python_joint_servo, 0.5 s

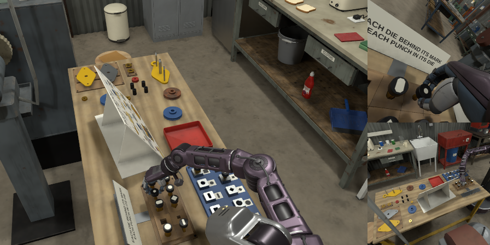R joints 89 15 -107 62 117 -41 -33, 601 36 879, 1 0 -100, 39 92 0, 21, tips 13 22 104, 20 58 105, 5 55 105, -8 34 52, -17 34 47. Torso joints 626. Base. Camera -149 196 1843, 72 -25 -65, -33 -94 1
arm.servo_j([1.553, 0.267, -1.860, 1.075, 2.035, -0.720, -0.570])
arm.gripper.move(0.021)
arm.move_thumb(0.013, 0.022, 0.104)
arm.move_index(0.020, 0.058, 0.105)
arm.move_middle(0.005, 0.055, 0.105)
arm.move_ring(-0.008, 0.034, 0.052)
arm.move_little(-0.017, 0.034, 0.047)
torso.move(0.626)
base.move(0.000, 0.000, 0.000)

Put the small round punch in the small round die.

arm.servo_j([1.660, 0.318, -1.868, 1.167, 2.084, -0.774, -0.556])
arm.gripper.move(0.007)
arm.move_thumb(0.014, 0.038, 0.099)
arm.move_index(0.019, 0.049, 0.103)
arm.move_middle(0.005, 0.047, 0.102)
arm.move_ring(-0.008, 0.034, 0.049)
arm.move_little(-0.017, 0.033, 0.044)
